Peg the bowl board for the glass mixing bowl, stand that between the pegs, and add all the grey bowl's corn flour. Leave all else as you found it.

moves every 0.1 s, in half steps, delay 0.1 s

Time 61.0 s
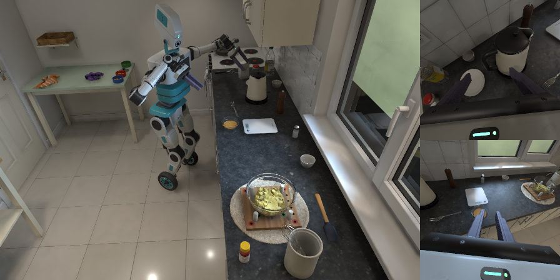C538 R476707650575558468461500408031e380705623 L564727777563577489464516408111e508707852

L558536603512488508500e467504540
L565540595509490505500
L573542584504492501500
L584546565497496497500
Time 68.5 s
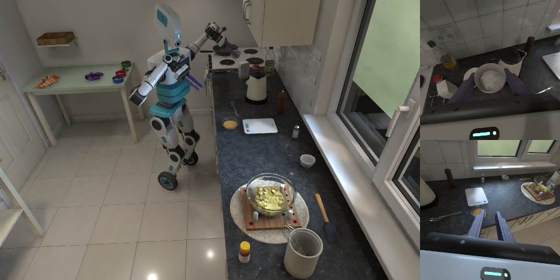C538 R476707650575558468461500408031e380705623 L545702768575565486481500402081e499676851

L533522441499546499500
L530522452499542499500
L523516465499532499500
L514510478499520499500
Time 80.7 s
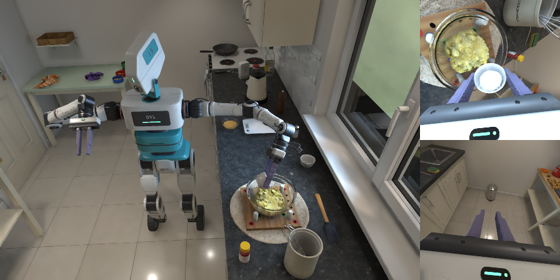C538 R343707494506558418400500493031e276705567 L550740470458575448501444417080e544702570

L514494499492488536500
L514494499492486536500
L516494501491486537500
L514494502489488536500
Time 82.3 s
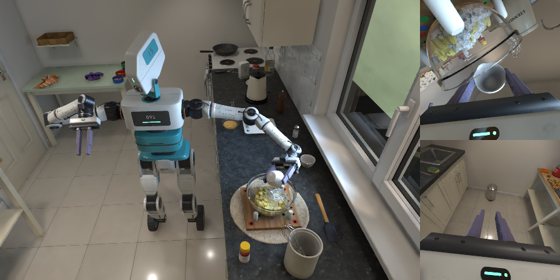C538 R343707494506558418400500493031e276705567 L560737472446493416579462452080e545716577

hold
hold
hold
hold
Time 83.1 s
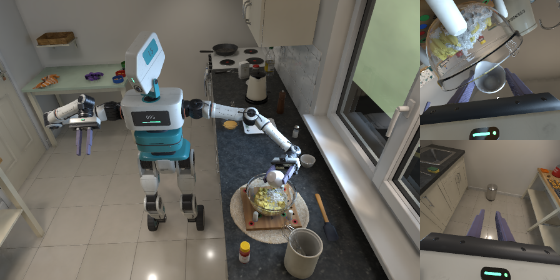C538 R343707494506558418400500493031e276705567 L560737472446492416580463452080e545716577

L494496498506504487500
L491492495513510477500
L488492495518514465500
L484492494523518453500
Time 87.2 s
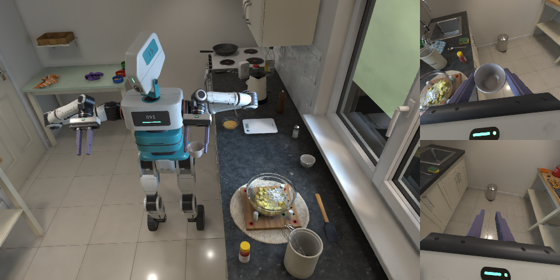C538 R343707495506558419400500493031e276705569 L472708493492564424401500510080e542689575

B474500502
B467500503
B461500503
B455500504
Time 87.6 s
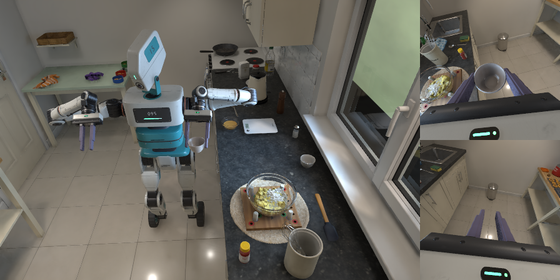C538 R344707507506558419400500492031e277705581 L473708506493564424400500509080e542689590

B450500504
B445500505
B440499505
B436499506
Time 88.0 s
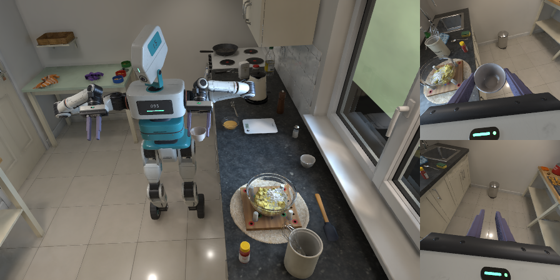C538 R346707529507558419400500491031e277705603 L475708530494564424400500508080e543689616

B434500506
B432500506
B430500506
B429499506
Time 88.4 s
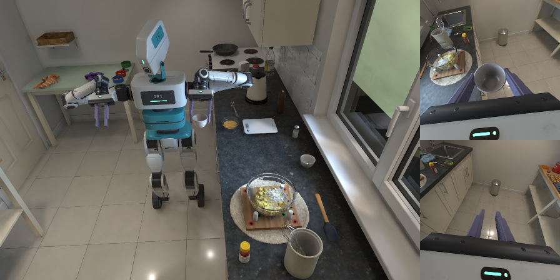C538 R348707557509558419401500489031e278705631 L476708561495564423400500506080e543689649

B429499506
B430500506
B432500506
B434500506
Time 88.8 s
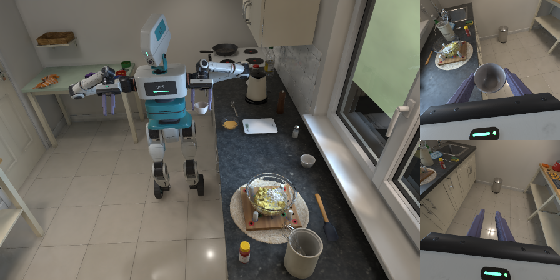C538 R349707588510558419401500487031e277705659 L477708593497564423400500504080e542689682

B437499506
B441499505
B446500504
B452500504
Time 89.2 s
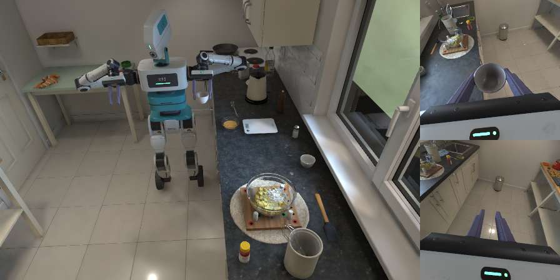C538 R349707614512557419401500486031e277705684 L477708622498564423400500503080e541689710

B457500504
B463500503
B469500503
B477500502
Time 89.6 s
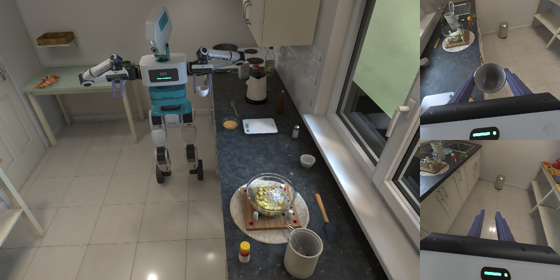C538 R349707632512557419401500485031e276705699 L477708641499564423400500502080e540689729

B484500501
B491500501
B497500502
B500500508
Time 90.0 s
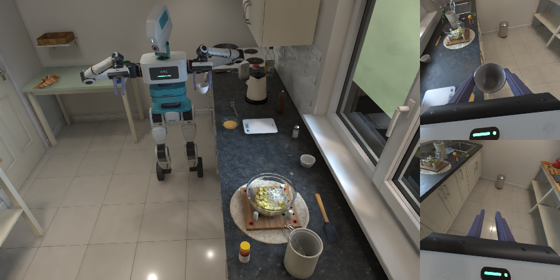C538 R349707637513557419401500484031e276705703 L478708647499564423400500501080e540689734

B501500517
B500500526
L503500503 B500500535
R503500500 B499500544
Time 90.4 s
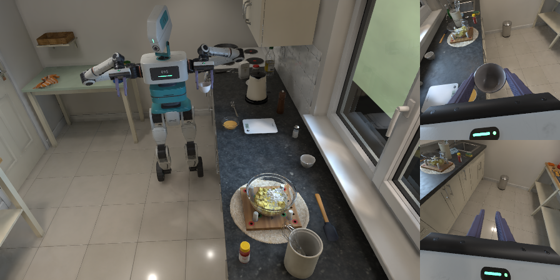C538 R356707634518558420402500478031e280705693 L484708651504564423400500495080e541690744

B499500552
B500500558
B500500564
L500500500 B500500570
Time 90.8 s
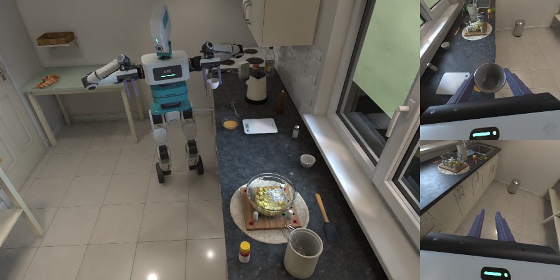C538 R377707627531558424407500463031e293705672 L500708666516564425402500479080e541690768

B500500574
R501498501 B500500577
B500500579
B500500580
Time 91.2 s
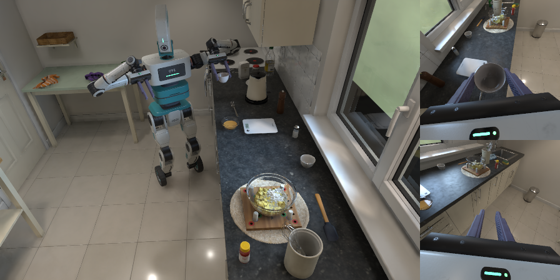C538 R407707624547558433418500442031e315705648 L517708690533564431410500457080e534690800

B500500580
B500500579
B500500577
B500500573
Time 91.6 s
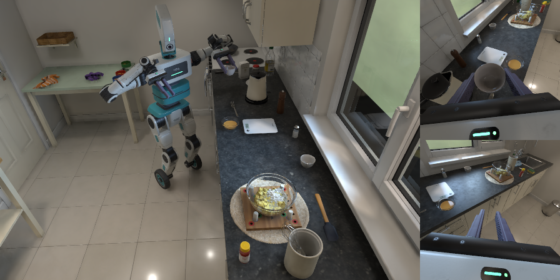C538 R438707629562558447435500424031e343705629 L529708719549564441423500437080e519690829

B500500568
B500500563
B500500557
R499500499 B500500550
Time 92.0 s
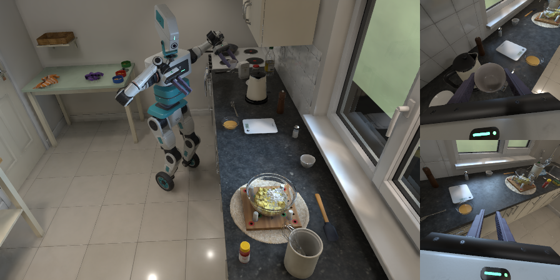C538 R463707638571558460451500413031e369705620 L534708745560564452437500422080e502690850

B500500541
B500500533
B500500524
R499500499 B500500515
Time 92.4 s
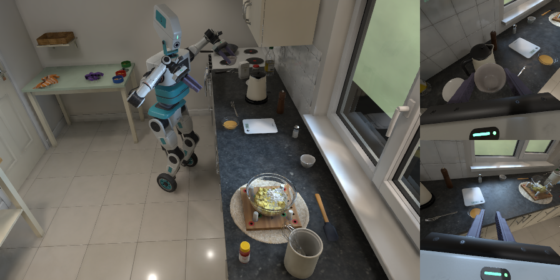C538 R476707645576558469462500407031e383705617 L534708761565564459447500415080e491690860

L500498497 B500500506
hold
R499500499
hold
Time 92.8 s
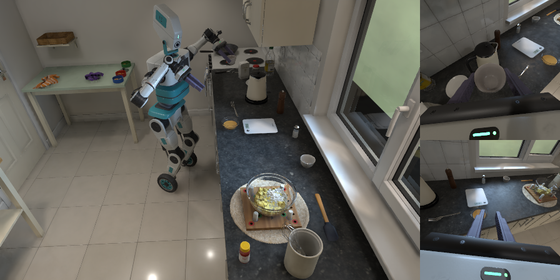C538 R478707647576558470464500407031e384705616 L534708763566564461449500414080e490689860

hold
hold
hold
L510504509500496500500
L525510520500492500500
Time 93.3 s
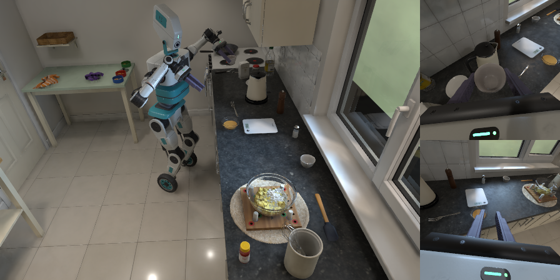C538 R478707646576558471464500407031e383705616 L534708763566564461449500414080e490690860

L544518534500488500500
L561524549500484500500
L573530560500478500500
L580532566500476500500
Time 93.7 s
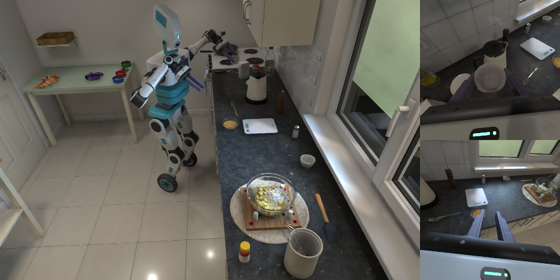C538 R478707647576558471464500407031e383705616 L545712771569564468458500409080e489696863

L585534567501474499500
L586534569501474499500
L585534570500476500500
L585534567500476500500
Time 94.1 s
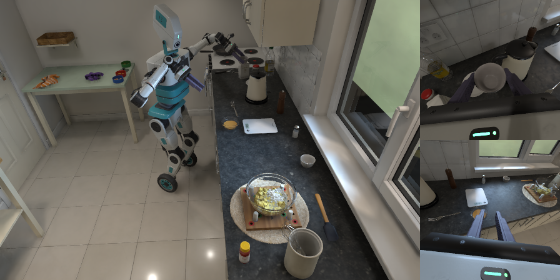C538 R478707646576558471464500407031e383705616 L564720786574565482476500403080e488701865

L586534563500478497500
L588536557500480497500e509496492
L591538549501484499500e513486488
L594538538501490499500e524486479
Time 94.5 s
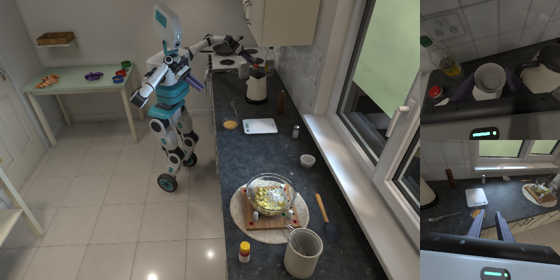C538 R478707647576558470464500407031e383705616 L583728800576565493492500400080e490700863

L596540524
L597544509499504499500
L597546487499514499500
L595546469499522499500
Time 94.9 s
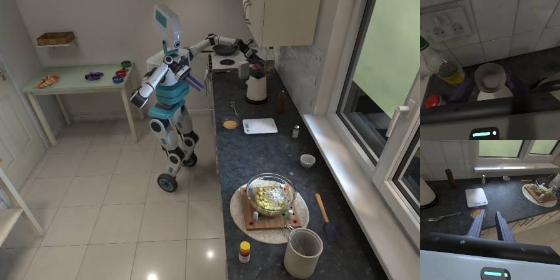C538 R478707647576558470464500407031e383705616 L604738804576565494492500400080e498699856

L589544454500528497500
L585544447500530497500
L575548449500528497500
L563554457499524499500
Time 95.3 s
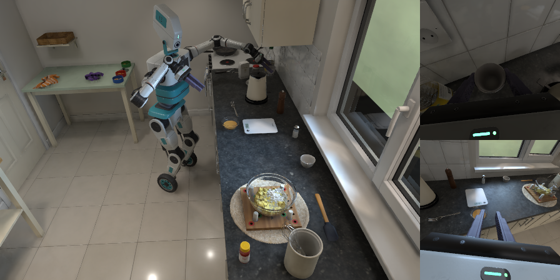C538 R478707647576558470464500407031e383705616 L623749795573565479472500404080e509701842

L544560469499516499500
L527564479500508497500
L516564488
L511562491
